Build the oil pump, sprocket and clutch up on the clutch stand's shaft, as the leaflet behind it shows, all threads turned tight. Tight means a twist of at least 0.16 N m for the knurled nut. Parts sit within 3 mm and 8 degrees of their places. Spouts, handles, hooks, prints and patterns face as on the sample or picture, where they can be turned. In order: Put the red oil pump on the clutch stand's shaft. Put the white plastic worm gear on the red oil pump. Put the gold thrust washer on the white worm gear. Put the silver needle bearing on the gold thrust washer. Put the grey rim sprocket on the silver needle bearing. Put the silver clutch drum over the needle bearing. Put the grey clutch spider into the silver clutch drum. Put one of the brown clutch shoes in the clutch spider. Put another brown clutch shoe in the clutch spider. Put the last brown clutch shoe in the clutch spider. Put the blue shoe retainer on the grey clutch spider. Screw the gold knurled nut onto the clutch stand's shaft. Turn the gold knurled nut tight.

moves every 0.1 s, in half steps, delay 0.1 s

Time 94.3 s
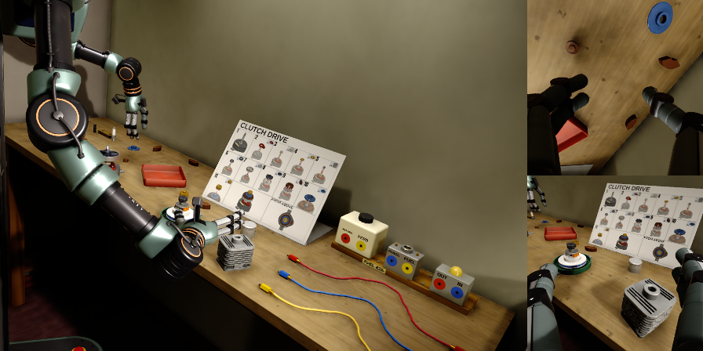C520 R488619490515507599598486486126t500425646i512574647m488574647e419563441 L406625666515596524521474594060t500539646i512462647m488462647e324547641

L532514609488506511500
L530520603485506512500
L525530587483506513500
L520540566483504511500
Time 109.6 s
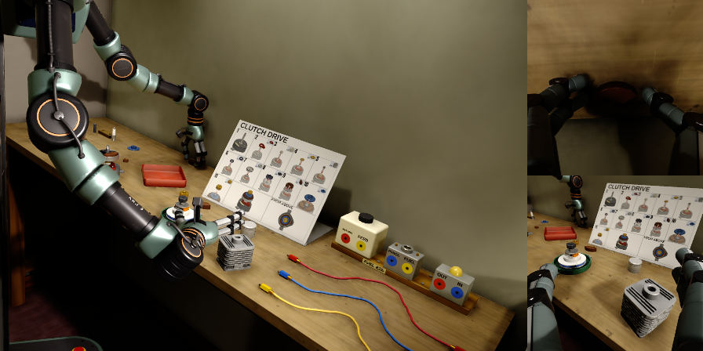C520 R488619490515507599598486486126t500425646i512574647m488574647e419563441 L455648671504600506431498572060t500539646i512462646m488462646e391560627

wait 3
Lt500495500i500505500m500505500
L496496499
Lt500495500i500505500m500505500
Lt500496500i500505500m500505500
Lt500498499i500501500m500502500
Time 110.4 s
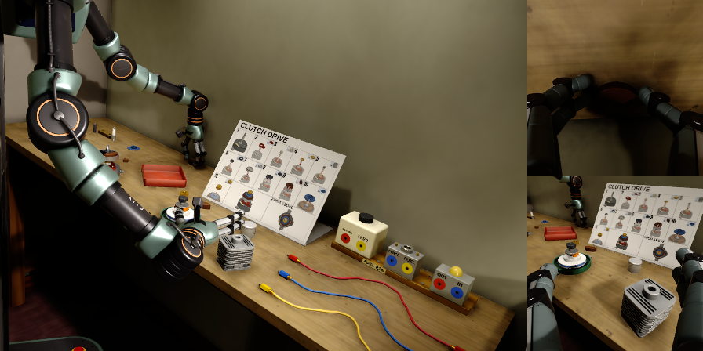C520 R488619490515507599598486486126t500425646i512574647m488574647e419563441 L455648671504600506431498572051t500534646i512466647m488466646e391560626

Lt500496499i500502500m500502500
hold
Lt500495499i500503499m500504499
Lm500505499
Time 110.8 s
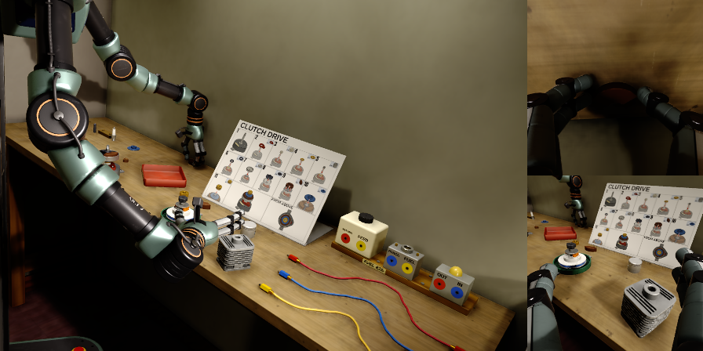C520 R488619490515507599598486486126t500425646i512574647m488574647e419563441 L455648671504600506431498572048t500533645i512469646m488466647e391560626

Li500502500
hold
L498484499
L498460499
L491442495503502497500
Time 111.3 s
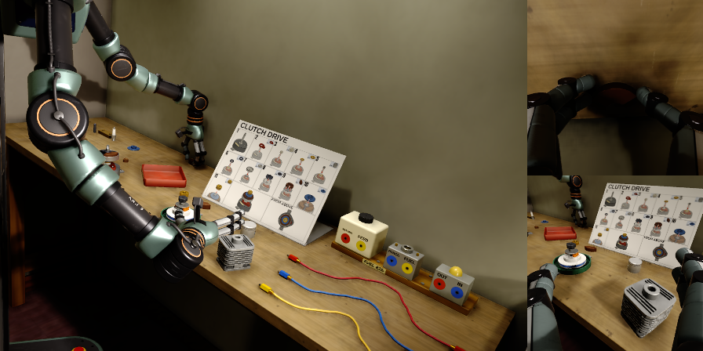C520 R488619490515507599598486486126t500425646i512574647m488574647e419563441 L455646671504600506431498572047t500532645i512470646m488466647e389561626

L479436486507506492500
L469436479508510490500
L458442469510512489500
L444450455513516487500
